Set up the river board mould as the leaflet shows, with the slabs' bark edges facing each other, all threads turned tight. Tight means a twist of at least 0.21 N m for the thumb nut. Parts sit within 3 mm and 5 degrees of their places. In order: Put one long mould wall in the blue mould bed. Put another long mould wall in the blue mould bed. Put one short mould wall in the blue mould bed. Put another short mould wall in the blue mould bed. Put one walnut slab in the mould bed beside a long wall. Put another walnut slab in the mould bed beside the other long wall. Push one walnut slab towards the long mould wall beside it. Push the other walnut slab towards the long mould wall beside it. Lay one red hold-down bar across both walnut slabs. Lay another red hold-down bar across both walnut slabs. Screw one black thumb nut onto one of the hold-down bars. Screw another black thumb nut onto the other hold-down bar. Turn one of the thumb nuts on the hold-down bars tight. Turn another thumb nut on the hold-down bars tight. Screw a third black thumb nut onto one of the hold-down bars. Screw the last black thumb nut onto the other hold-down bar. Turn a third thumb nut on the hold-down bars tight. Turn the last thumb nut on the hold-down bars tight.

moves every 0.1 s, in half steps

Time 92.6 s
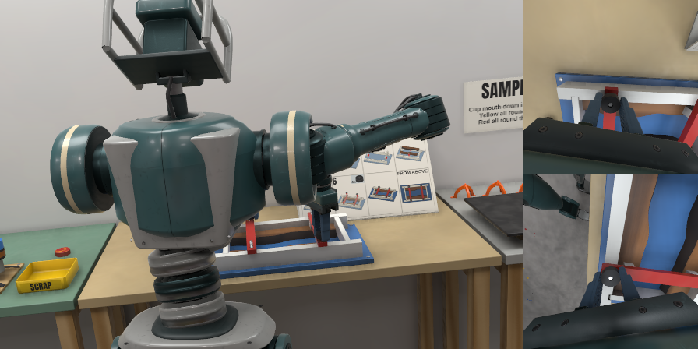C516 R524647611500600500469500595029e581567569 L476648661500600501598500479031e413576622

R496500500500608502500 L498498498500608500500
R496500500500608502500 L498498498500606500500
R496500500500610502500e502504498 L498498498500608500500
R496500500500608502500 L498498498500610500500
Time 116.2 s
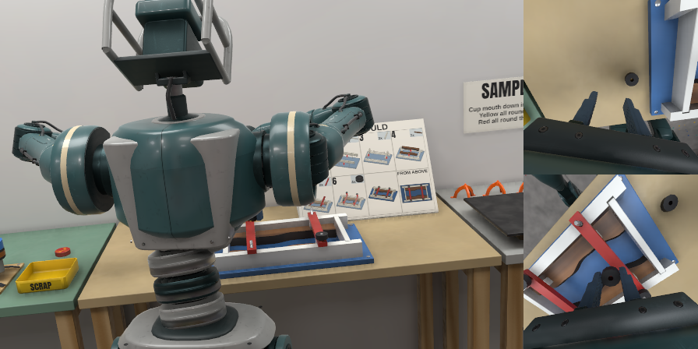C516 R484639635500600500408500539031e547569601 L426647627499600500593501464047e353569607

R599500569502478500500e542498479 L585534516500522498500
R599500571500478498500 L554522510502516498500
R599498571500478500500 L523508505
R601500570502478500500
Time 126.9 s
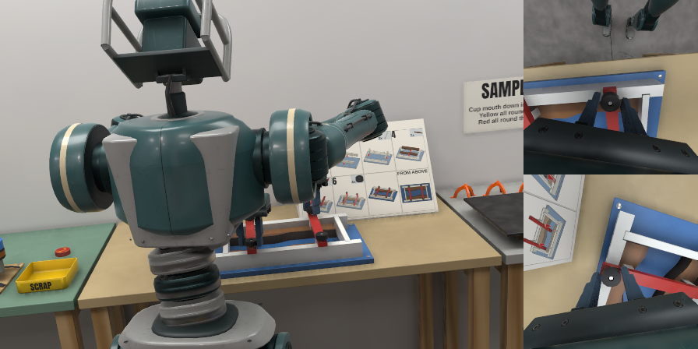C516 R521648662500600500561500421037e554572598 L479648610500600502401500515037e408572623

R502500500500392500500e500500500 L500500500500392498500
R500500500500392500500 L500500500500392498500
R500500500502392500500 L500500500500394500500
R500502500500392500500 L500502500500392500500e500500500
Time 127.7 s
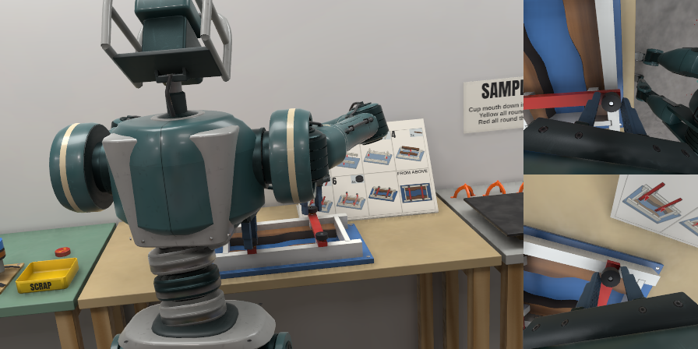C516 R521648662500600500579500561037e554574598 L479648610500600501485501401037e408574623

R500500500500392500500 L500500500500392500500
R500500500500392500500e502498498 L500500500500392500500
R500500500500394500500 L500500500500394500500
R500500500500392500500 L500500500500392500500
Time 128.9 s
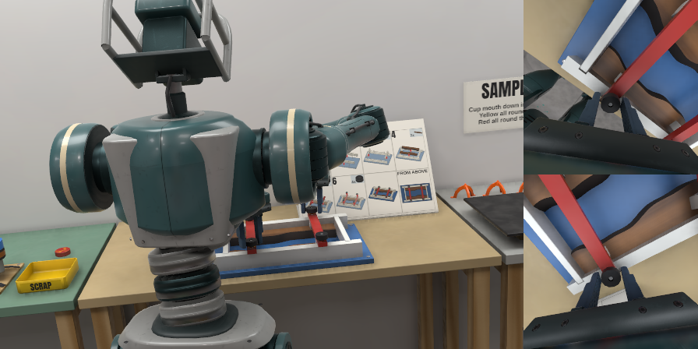C516 R521648662500600500401500514037e555575597 L479648610500600501581499558037e407577623

R500500500
R500500500500496500500 L500500500500496500500
hold
hold
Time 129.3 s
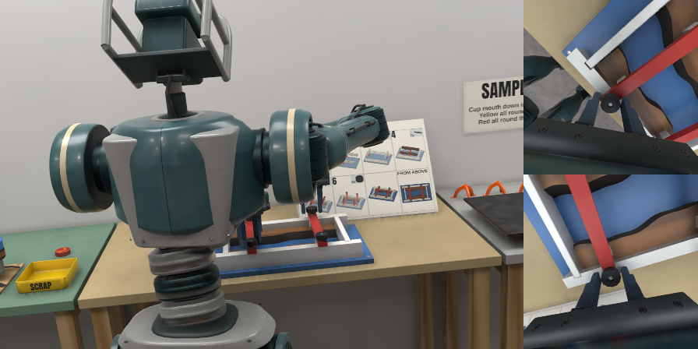C516 R521648662500600500400500503037e555575597 L479648610500600501575499567037e407578623

R500500500500500500463 L500500500500500500463
hold
hold
hold
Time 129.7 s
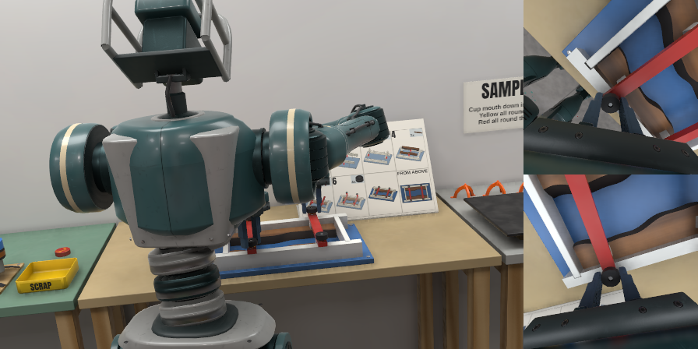C516 R521647662500600500400500503031e555575597 L479648610500600501575499567030e407578623

R500500500500508500500 L500500500500508500500
R500500500500544500500 L500500500500544500500
R500500500500584500500 L500500500500584500500
R500500500500604500500 L500500500500604500500
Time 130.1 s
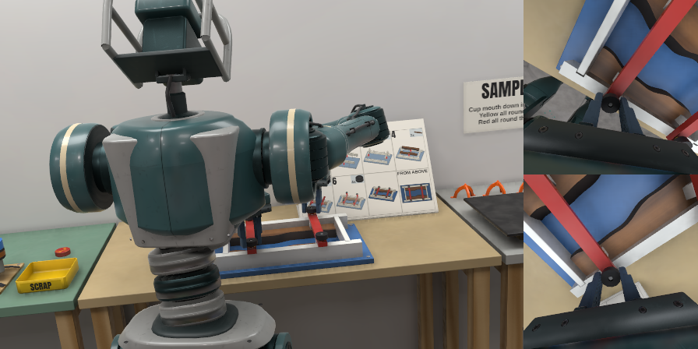C516 R521648662500600500406500533031e555575597 L479648610500600501591499541030e407577623

R500500500500608500500 L500500498500608500500
R500500500500608500500 L500500498500606500500
R500500500500608500500 L498500498500608500500e504490500
R500500500500608500500 L498500498500608500500
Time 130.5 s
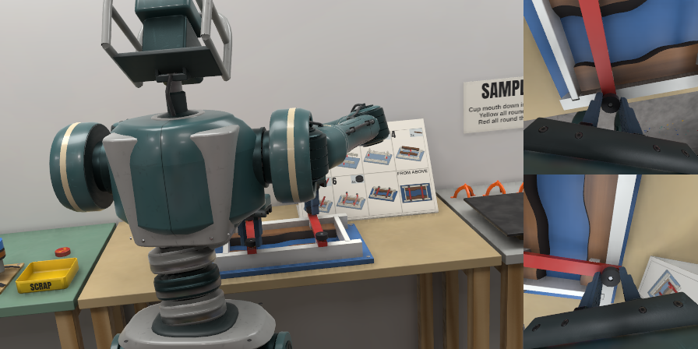C516 R521648662500600500466500594031e555575597 L480648610500600501590500456030e407576623

R500500500500608500500 L498500498500608500500
R500500500500608500500 L498500498500608500500
R500500500500608500500 L496500500500608500500
R500500502500608500500 L496500500500608502500
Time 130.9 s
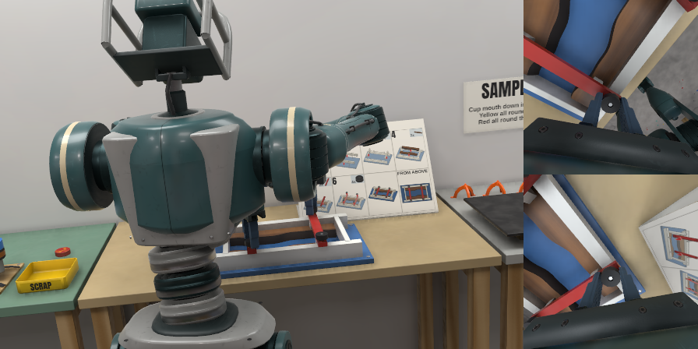C516 R521648662500600500542500591031e554574597 L480648610501600501532501405030e408575623

R500500502500608500500e498490502 L496500500500608502500
R500500502500608500500 L496500500500608502500e500488502
R500500502500608500500 L496500500500608500500
R500498502500610500500 L496500502500608502500
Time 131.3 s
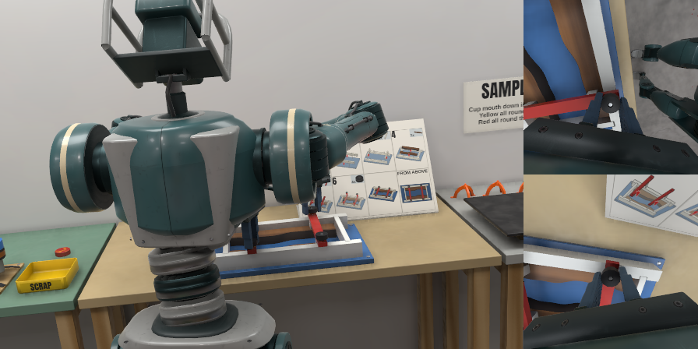C516 R521648662500600500594500534031e554573598 L480648609501600501455501411030e408573623

R500498502500610500500 L496500502502608502500
R500498502500608500500 L496500502502606500500
R500498502500606500500 L497500504500606500500
R500498502500608500500 L497500504500608500500
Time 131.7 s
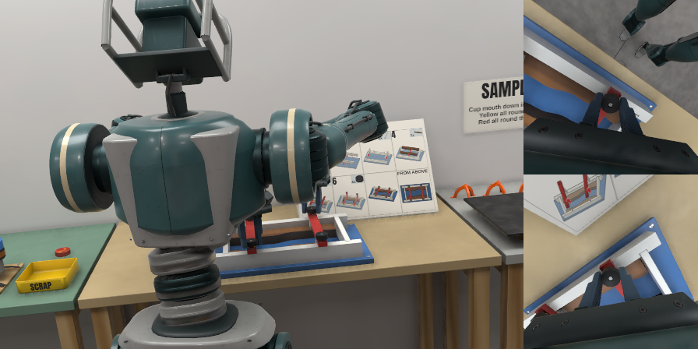C516 R521648662500600500591500458031e554572598 L480648609500600501405501468030e408573623

R500498502500608500500 L497500504502608500500
R500498502500608500500 L497498504502608500500
R500498502500608500500e500500500 L498498504502608500500e502488500
R500498502500610500500e496488500 L498498504502608500500e502490500
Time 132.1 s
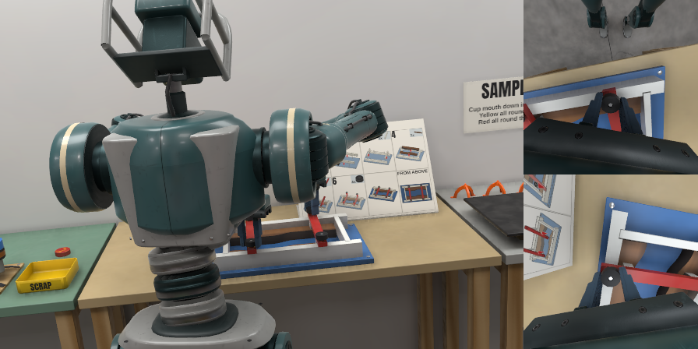C516 R521648662500600500534500406031e554572598 L479648609500600501410500544029e408572623

R500498502500608500500 L498498504502608500500
R500498502500608500500 L500498504502608500500
R500498502500608500500 L500498504500608502500
R500498502500608500500 L500498504502608502500
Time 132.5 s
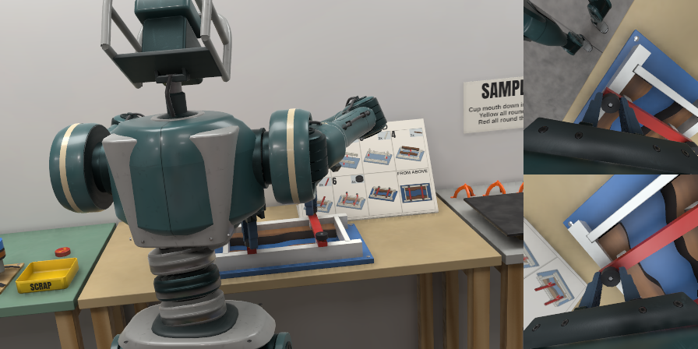C516 R521648662500600500458499409031e553570598 L479648609500600501468499595029e408572623

R500498502500600500500 L500498504502600500500
R500498502500564500500 L500498502502564500500
R500496502500524500500 L500498502502524500500
hold
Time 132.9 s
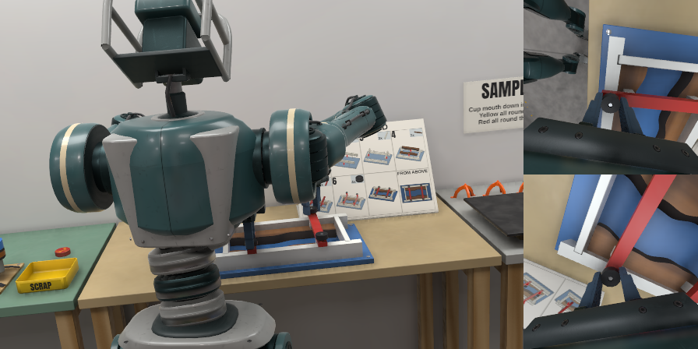C516 R521648662500600500427499432031e553569598 L479648609500600501506499600029e408572623

hold
R500496502500500500510 L502498502500500500510
R500496502500500500506 L502498502502500500507
hold
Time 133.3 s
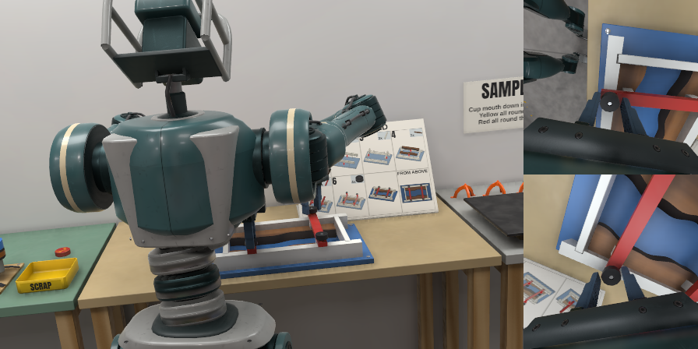C516 R521647662500600500426500432037e553569598 L479647610500600502506498600036e409571623

L498502498500500500500
R500502500500492500500 L498502498500492500500
R500502500500456500500 L500500500500456500500
R500500500500416500500 L500500500500418500500e502496500
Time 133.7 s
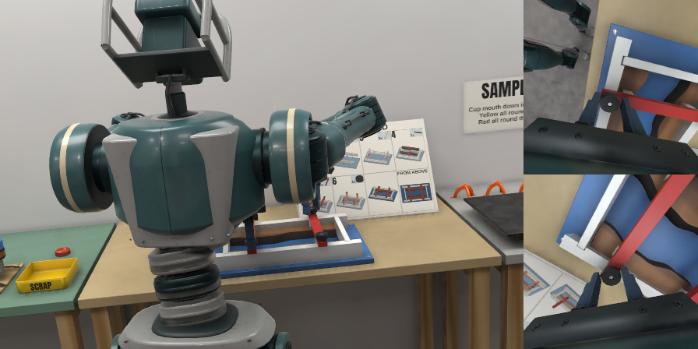C516 R521647662500600500442500418037e553570598 L479648610500600502485498599036e409571623

R502500498500396500500 L500500500500398498500
R500502498500394500500 L500500500500392498500
R500502498500394500500 L500500500500392500500
R500500500500392500500 L500500500500392500500
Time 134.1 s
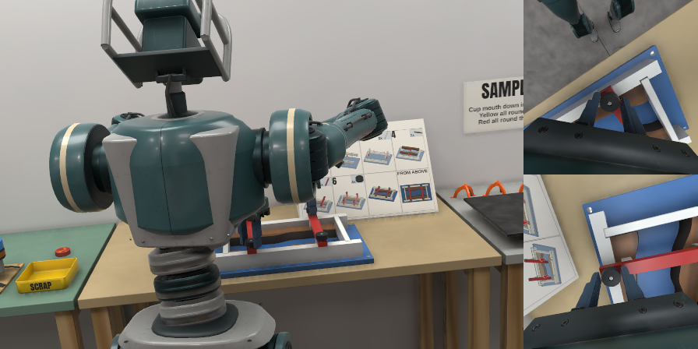C516 R521648662500600500516500401037e553571598 L479648610500600502420499559036e408571623

R500500500500392500500e500496498 L500500500500394500500
R500500500502392500500 L500500500500394498500
R498498500502394500500 L500500500500392498500
R500500500500394500500 L500500500500392498500
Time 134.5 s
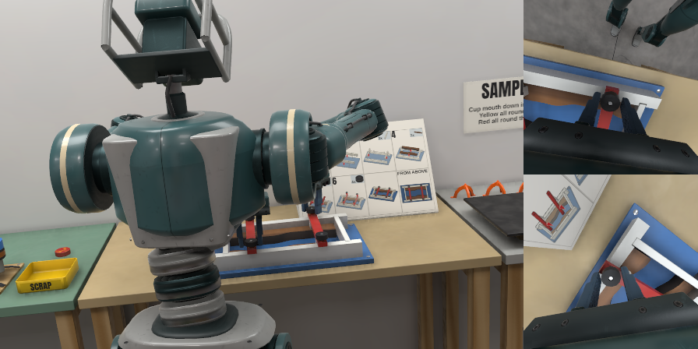C516 R521647662500600500581500442037e554571598 L479648610500600501401501485036e408573623

R500500500500394500500 L500500500500394500500e502496500
R500500500500390500500 L500500500500392500500
R500500500500392498500 L502498500500394500500
R500502500500392500500 L500500500500392500500
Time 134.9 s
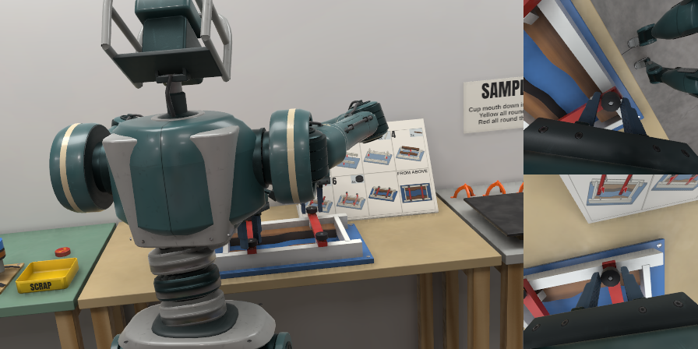C516 R521647662500600500599500517037e554573598 L479648610500600501440501420036e408572623

R500500500500392500500 L500500500500392498500
R502500500500392500500 L500500500500392498500
R500500500500394500500 L500500500500392500500
R500500500500392500500 L500500500500392500500
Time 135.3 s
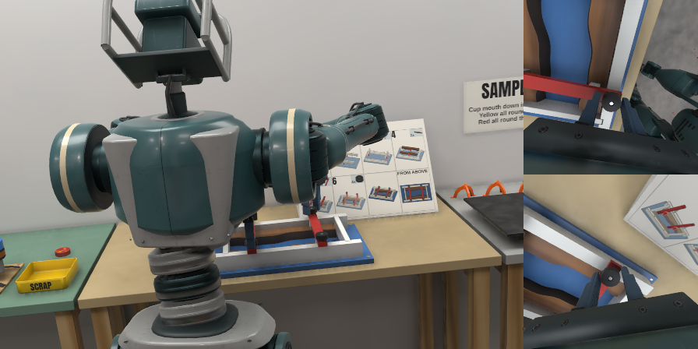C516 R521647662500600500558500581037e554574598 L479648610500600501515501401036e408574623

R500500500500392500500 L500500500500392500500
R500500500500392500500e500498500 L500500500500392500500
R500500500500392500500 L500500500500392500500
R500500500500392500500 L500500500500394500500
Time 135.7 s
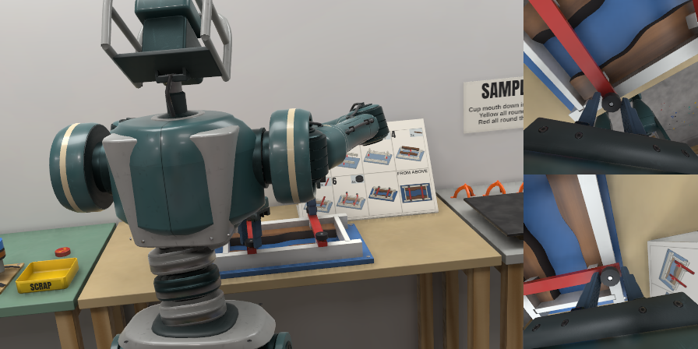C516 R521647662500600500483500599037e554574598 L479648610500600501580500440036e407575623

R500502500500392500500 L500500500500392500500
R500500500500400500500 L500500500500400500500
R500500500500436500500 L500500500500436500500
R500500500500476500500 L500500500500474500500
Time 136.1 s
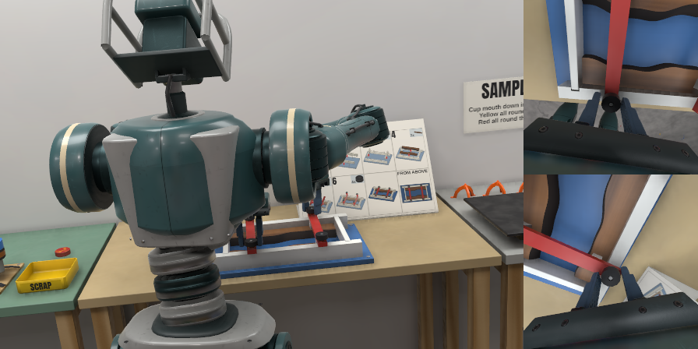C516 R521648662500600500432500574037e555575597 L479648610500600501600500494036e407576623

hold
hold
R500500500500500500463 L500500500500502500463
hold
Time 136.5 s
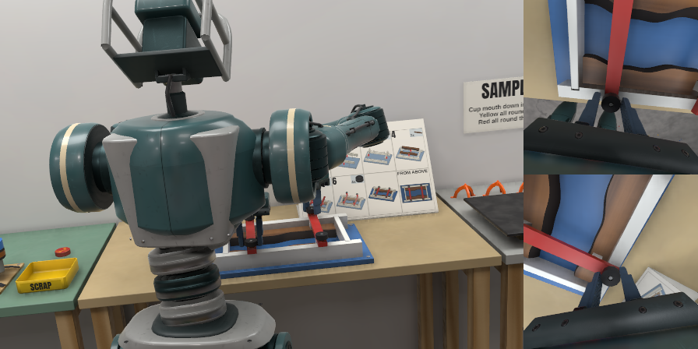C516 R521648662500600500432500573031e555575597 L479648610500600501600500494032e407576623

hold
hold
R498500500500508500500 L498500500500508500500
R500500500500544500500 L498500500500544500500
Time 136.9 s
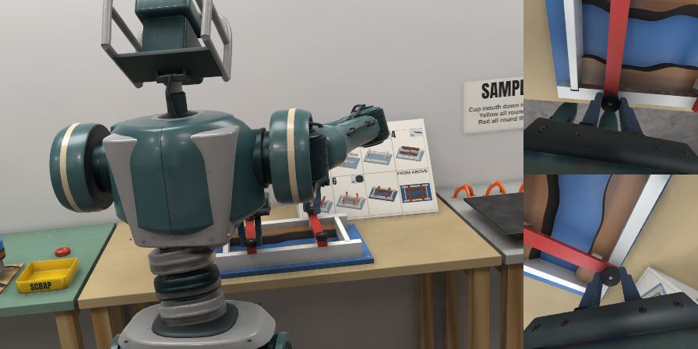C516 R521648662500600500436500577031e555575597 L479648610501600501599500489029e407576623

R500500500500584500500 L498500500500582500500
R500500500500602500500 L498500500500602500500e506490499
R498500500500606500500 L498500500500608500500
R498500500500608500500 L498500500500610500500
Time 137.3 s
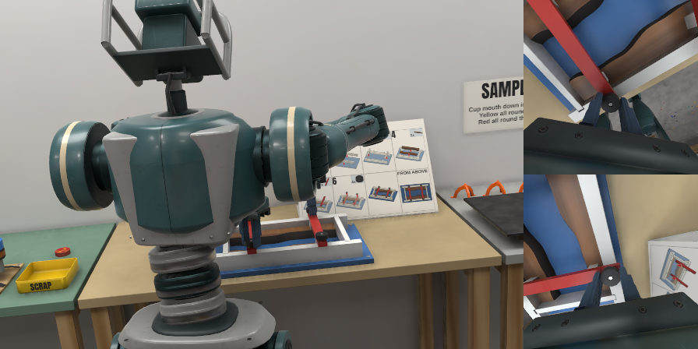C516 R521648662500600500504500600031e554575597 L480648610501600501566500425029e408575623

R498498500500610500500 L498500500502610502500
R498498500500608500500e498490502 L496500500502608500500
R498498502500608500500 L496500500500608500500
R498498502500608500500 L496500500502610502500
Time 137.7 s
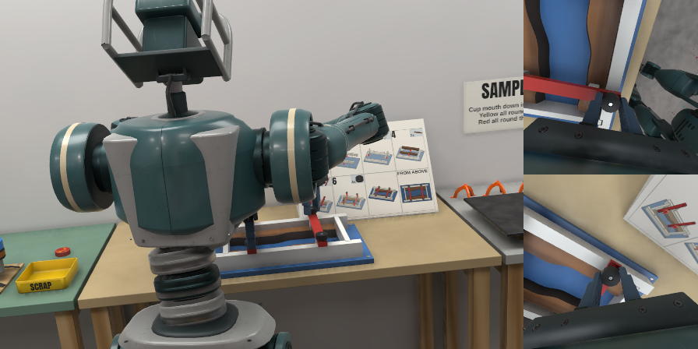C516 R521648662500600500574500568031e554574598 L480648609501600501494501400029e407574623

R500498502500608500500 L496500502502610502500
R500498502500608500500 L496500502502610502500e502488502
R500498502500608500500 L496500502502608502500
R500498502500610500500 L496500502502608502500
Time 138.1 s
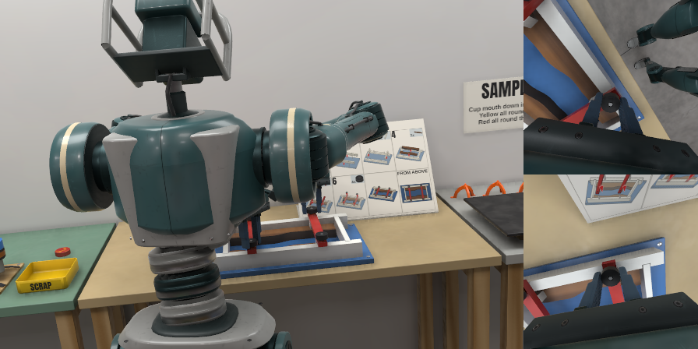C516 R521648662500600500600500496031e554573598 L480648609500600501425501434029e408573623

R500498502500608500500 L496500502500606500500
R500498502500608500500 L496500502500608500500
R500498502500608500500e496488502 L497500504502608500500e498498502
R500498502500608500500 L498500504502608500500
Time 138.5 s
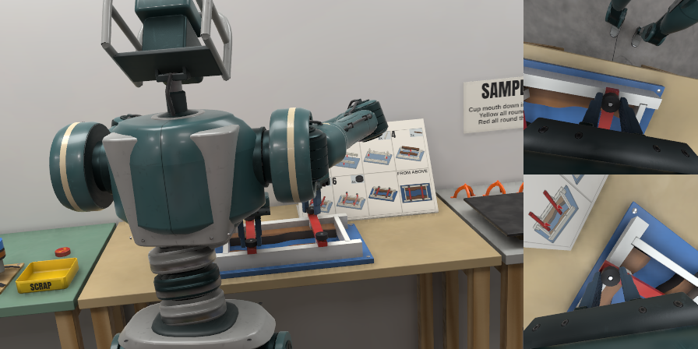C516 R521648662500600500567500426031e553572598 L479648609501600501400500507029e408573623

R500498502500608500500 L498500504502608500500
R502498502500608500500 L498500504502608500500
R502498502500610500500 L498500504502610500500
R502496502500608500500e500498500 L498498504502608502500e504488500
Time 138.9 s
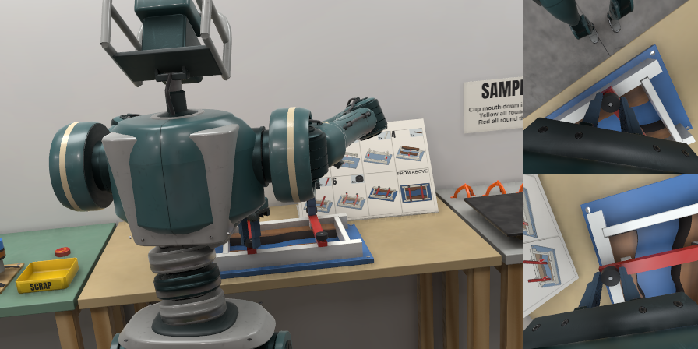C516 R521648662500600500495500400031e553571598 L479648609501600501435500576029e408572623

R502496502500606500500e498490500 L498498504502606502500
R502496502500608500500 L500498502502608502500
R502496502500600500500 L500498502502600500500
R502496502500564500500 L500498502502564500500
